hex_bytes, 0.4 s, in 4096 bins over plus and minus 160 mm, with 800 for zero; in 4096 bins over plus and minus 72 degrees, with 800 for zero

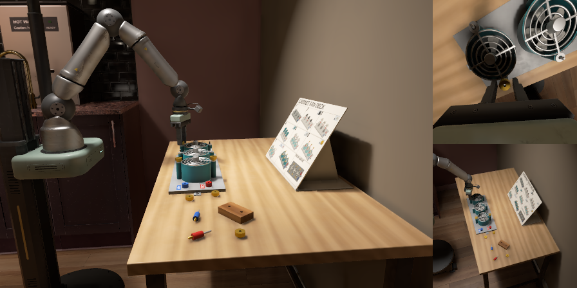R -156 282 1268, 0 100 -1, -29 -1 -96, 33. Camera 374, 0 23 97, 100 2 0

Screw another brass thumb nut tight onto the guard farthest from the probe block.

8008018008078042BFB35
